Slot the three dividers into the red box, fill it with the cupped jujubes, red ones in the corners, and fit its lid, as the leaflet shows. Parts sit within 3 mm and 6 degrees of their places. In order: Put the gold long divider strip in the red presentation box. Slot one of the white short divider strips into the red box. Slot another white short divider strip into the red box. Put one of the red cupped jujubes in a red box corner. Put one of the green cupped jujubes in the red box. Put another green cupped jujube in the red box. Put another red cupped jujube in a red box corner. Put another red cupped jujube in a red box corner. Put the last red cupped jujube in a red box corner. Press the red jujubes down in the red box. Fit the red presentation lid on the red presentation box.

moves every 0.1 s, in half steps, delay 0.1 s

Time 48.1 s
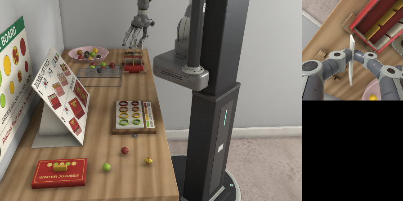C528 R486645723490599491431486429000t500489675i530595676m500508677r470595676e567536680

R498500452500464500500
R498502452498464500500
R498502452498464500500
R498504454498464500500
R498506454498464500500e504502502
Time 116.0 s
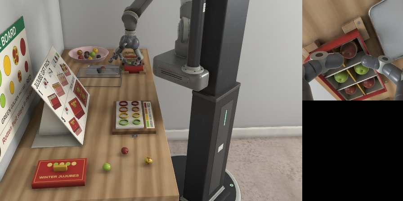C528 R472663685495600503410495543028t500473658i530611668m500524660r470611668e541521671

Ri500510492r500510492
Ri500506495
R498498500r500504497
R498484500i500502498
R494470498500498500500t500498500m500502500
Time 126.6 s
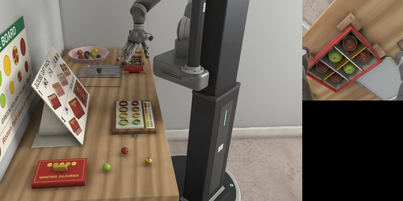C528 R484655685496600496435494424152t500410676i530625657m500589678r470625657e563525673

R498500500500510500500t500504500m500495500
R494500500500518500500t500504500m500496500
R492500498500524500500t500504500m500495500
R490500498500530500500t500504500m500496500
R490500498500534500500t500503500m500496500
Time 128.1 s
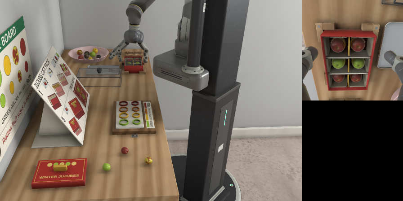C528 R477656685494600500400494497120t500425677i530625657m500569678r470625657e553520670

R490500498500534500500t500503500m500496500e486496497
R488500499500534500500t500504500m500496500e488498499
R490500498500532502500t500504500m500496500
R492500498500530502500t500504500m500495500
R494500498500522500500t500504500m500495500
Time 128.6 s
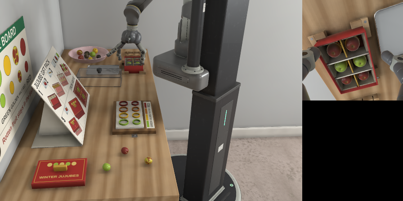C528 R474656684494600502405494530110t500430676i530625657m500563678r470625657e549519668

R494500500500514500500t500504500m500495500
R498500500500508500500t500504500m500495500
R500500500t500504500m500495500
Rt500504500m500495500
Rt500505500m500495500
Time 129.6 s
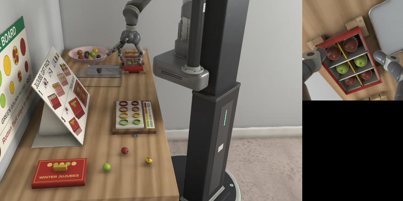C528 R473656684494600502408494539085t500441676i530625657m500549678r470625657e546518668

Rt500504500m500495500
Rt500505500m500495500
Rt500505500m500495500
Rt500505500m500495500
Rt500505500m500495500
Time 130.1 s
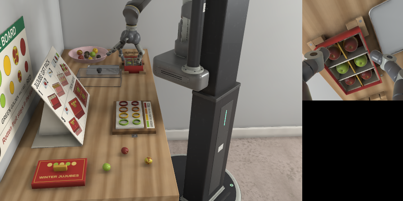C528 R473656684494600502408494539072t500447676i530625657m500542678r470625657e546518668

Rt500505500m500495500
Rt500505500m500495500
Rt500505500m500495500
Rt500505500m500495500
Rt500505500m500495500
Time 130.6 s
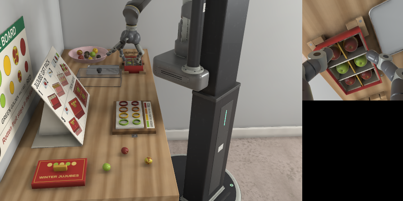C528 R473656684494600502408494539058t500453676i530625657m500534678r470625657e546518668

Rt500505500m500495500
Rt500505500m500495500
Rt500505500m500495500
Rt500505500m500495500
Rt500505500m500495500
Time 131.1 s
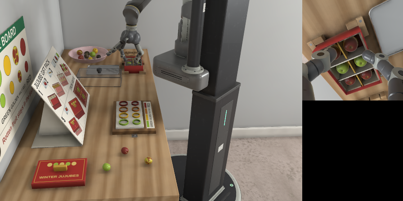C528 R473656684494600502408494539044t500460676i530625657m500527678r470625657e546518668

Rt500505500m500495500
Rt500506500m500495500
Rt500506500m500495500
Rt500506500m500495500
Rt500506500m500495500
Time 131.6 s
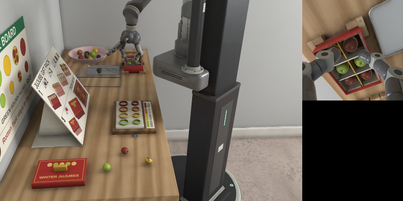C528 R473656684494600502408494539029t500467676i530625657m500520678r470625657e546518668

Rt500506500m500495500
Rt500506500m500495500
Rt500506500
Rt500506500
R500502500t500506500
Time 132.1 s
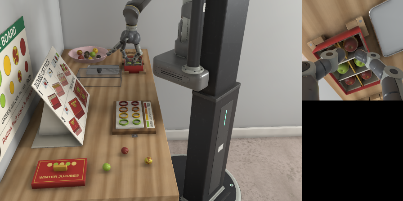C528 R473656684494600502408494539014t500476676i530625657m500513678r470625657e546518668

R500508500t500506500
R500516500t500506500
R500518500t500506500
R500516500t500502499i500499501m500496498r500499501
R500514500t500502500i500499500m500499500r500499500
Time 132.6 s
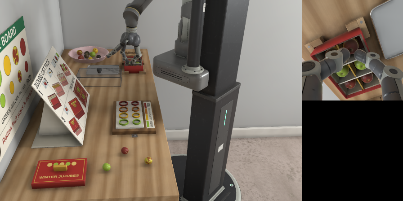C528 R473659685494600502408494539006t500484676i530625657m500513678r470625657e545519669

R500510500m500501500
R498506500i500501499m500502501r500501499
R498502500i500503497r500503497
R498500502i500503497r500503497
R496500504i500505496r500505496
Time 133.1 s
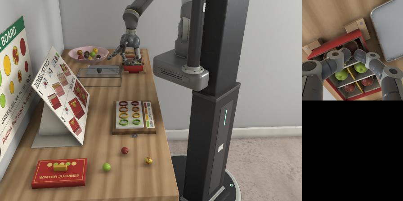C528 R473661685494600502408494539004t500485676i530621660m500513678r470621660e544521670

R496500502
R496500502i500505496r500505496
R496500500t500501500i500504497r500504497
Ri500502498r500501498
hold
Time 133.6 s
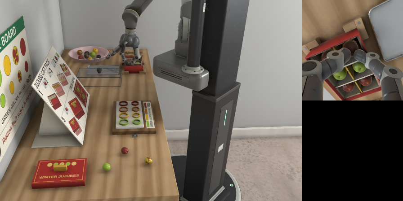C528 R472661685494600502408494539004t500485676i530625657m500512678r470625657e543521671

Rr500501499
Ri500502498r500505496
Rr500505496
Rr500502498
R500498500m500501500
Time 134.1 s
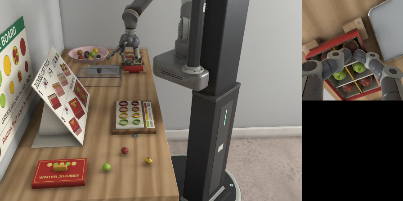C528 R472661685494600502408494539003t500486676i530623659m500512678r470625657e543521671

R500490500r500501499
R500482502
R504478506
R505476512
R507476516
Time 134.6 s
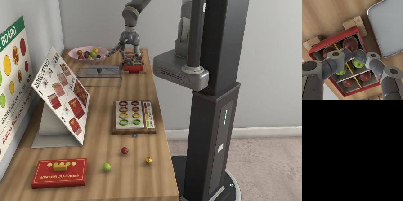C528 R472657686494600502408494539004t500486676i530623659m500513678r470623658e545519669

R507480514
R504490508
hold
hold
hold
R504500510500502500500
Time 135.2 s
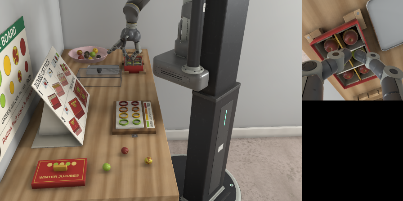C528 R473654688494600502408494539004t500486676i530623659m500513678r470623658e547518667

R509502524500506500500e510508510
R520504543500510500500e517512513
R527506561500514500500e519514515
R531508569500518500500e521516515
R531508571500518500500e519518515
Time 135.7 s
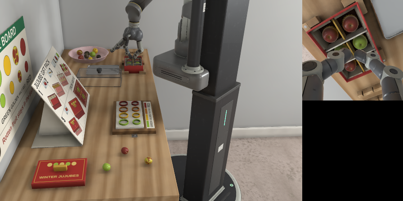C528 R477655697494600503411494545004t500486676i530623659m500513678r470623658e551520670

R525504555500512500500e515514511
R518504537502508500500e508508508
R509510518
R502516504
R500518500500500500500
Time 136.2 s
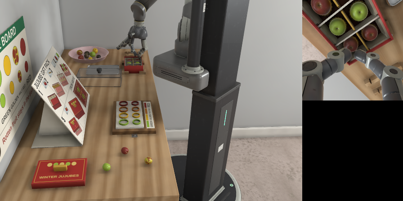C528 R483657710495600503417494555004t500486676i530623659m500513678r470623658e554524673

R500516500
R500514500
R500510500
R498506500
R496502502
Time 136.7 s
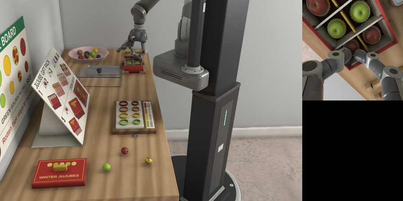C528 R483661710495600503417494555004t500486676i530623659m500513678r470623658e553526675

R494500502
R494500502t500499500
hold
R500498500
R500492500
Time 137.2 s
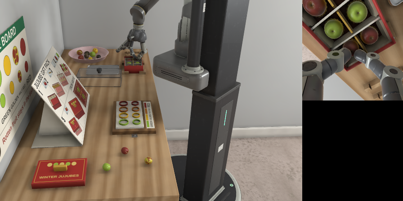C528 R482661711495600503417494555004t500485676i530623659m500513678r470623658e552527676

R500484500
R504478506
R506476510
R509476514
R509480514
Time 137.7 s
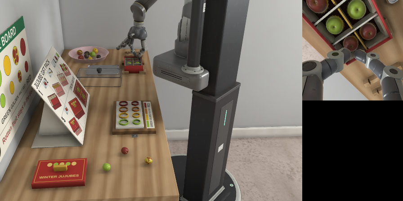C528 R483657712495600503417494555005t500485676i530623659m500513678r470623658e553524674

R506488508
hold
hold
R491498486500504500500t500496500m500504500
R483494469500506500500t500489500m500511500
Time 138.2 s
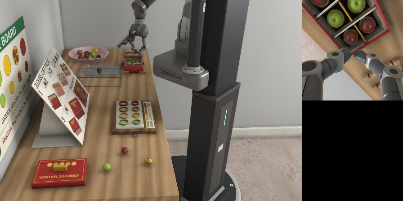C528 R484654713495600503417494555005t500485676i530623659m500513678r470623658e554523672

R469490445502508500500t500490500e481480483
R460488426502512500500
R458486416500516502500
R456484406500516502500
R455484402500516502500e462468460
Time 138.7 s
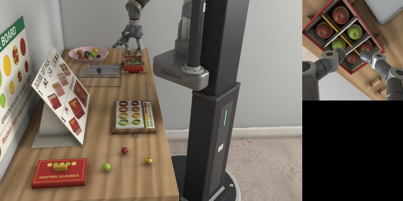C528 R476651698495600505423493563025t500475676i530623659m500523678r470623658e548517667

R457484400500516502500e464472462
R461486400500516500500e464474460
R463486400500518500500e462474456
R465486398500518502500e464476456
R467486397500516502500
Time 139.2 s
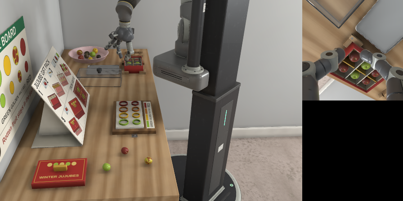C528 R464647670495600507434491575026t500474676i530623659m500524678r470623658e537509655

R469486397500516502500
R471486395500516500500
R475486395500516500500
R477488397498516502500
R479488397498516502500e472494465
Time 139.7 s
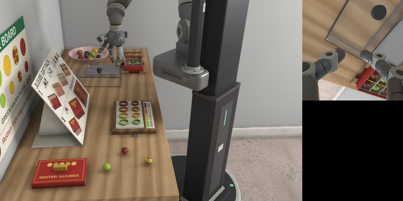C528 R456643641495599509447489584026t500474676i530623659m500524678r470623658e527503640

R481488395500516500500e470496467
R481488393500516500500e468498465
R483490393500516500500e466498466
R487490394500516502500e466500466
R487490394500516502500e464504468
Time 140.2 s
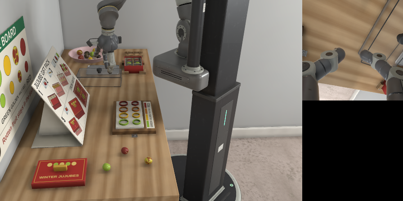C528 R450640612496599511461488592026t500474676i530623659m500524678r470623658e518501630

R489490392500516500500e461508470
R491492392500516500500e458510468
R493492392500516500500e456512466
R493492392500516500500e454514464
R495492392500516500500e452516462
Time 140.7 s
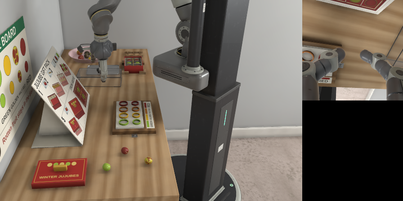C528 R447637583497599513477487596026t500474676i530623659m500524678r470623658e507503620

R497494394500516500500e454518460
R497494394500512502500e454522456
R497494394500508502500
R499494392498504500500
R501496392498502500500
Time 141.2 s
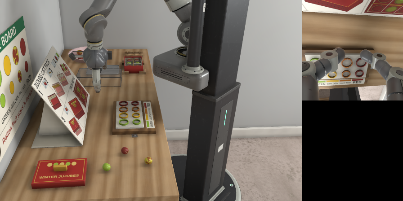C528 R446635553498599515490485598026t500474676i530623659m500524678r470623658e494509608

R501498394
R501498392
R501498392e465536438
R501500392e469540435
R501502394e475542429
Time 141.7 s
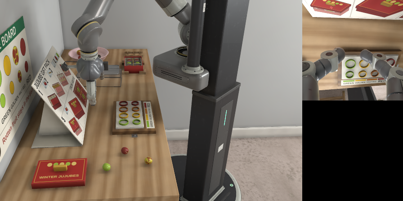C528 R446635523499599515491485598026t500474676i530623659m500524678r470623658e483518591

R501502392e480542425
R501504392e484546423
R499508394
R493510396
R489512396
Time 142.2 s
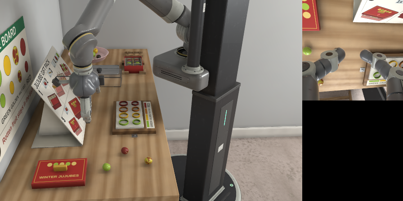C528 R445636493499599515491485598026t500474676i530623659m500524678r470623658e478531569

R485520397
R477526403
R468528423
R466526448
R473518471
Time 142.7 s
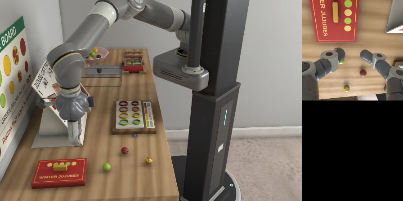C528 R440642466499599515491485598026t500474676i530623659m500524678r470623658e480551544

R479512487
R472516491
R462522492
R460526496
R464520502
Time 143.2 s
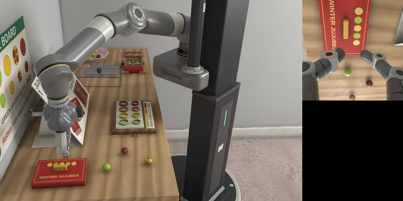C528 R432647461499599514490486599026t500474676i530623659m500524678r470623658e481564536

R478510503
hold
hold
hold
R498508498498500500500
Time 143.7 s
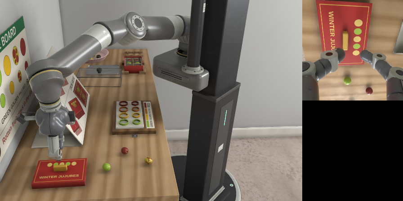C528 R427650461498599514490486599026t500474676i530623659m500524678r470623658e481570534

R498518494494500498500
R498532492490500498500
R498540494490500498500
R500540496494500500500
R502538496e490516508
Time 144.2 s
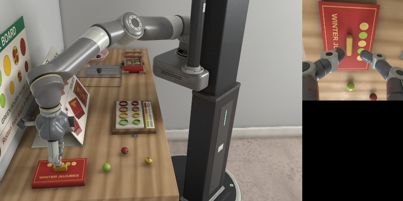C528 R426656460499600508490492599026t500474676i530623659m500524678r470624658e478571537

R502532498
R500524502
R498512502
hold
hold
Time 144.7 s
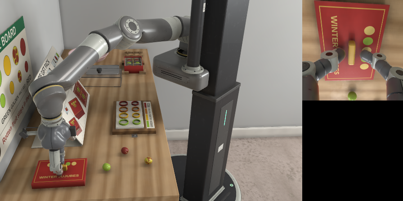C528 R426664459499600507490493599026t500474676i530623659m500524678r470624658e477574537

Rt500505500i500502498m500496500r500501499
Rm500495500
R502500500t500505500m500495500
Rt500505500m500495500
Rt500505500m500495500
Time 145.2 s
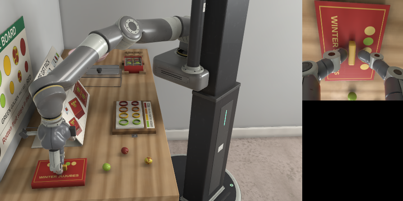C528 R426664459499600507490493599017t500479676i530622659m500519678r470623659e477574537

R500498500t500505500m500495500
Rt500505500m500495500
Rt500501499m500498499
Rt500507497i500501499m500488495r500500499
Rt500514493i500497502m500478489r500497503
